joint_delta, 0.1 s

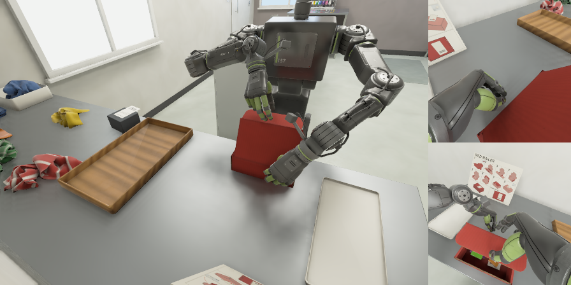R joints 77 32 -66 114 54 -81 84, 496 -13 1096, 0 40 -92, 100 -1 -1, 54, tips 15 12 125, 24 81 126, 6 81 126, -10 41 66, -21 39 60. L joints 75 19 -83 52 104 -53 11, 607 26 928, -39 -41 -83, -89 42 21, 0, tips 15 -40 124, 24 -51 126, 6 -52 125, -10 -40 66, -21 -39 59. Torso joints 471. Base. Camera 1137 88 1450, -72 -35 -60, -40 91 -6

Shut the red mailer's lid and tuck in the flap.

R500500500500500500500501t500501500i500500500m500500500l500500500 L489502493522485520521500t501483493i498509497m499508496r500500497l500500497 B500500500
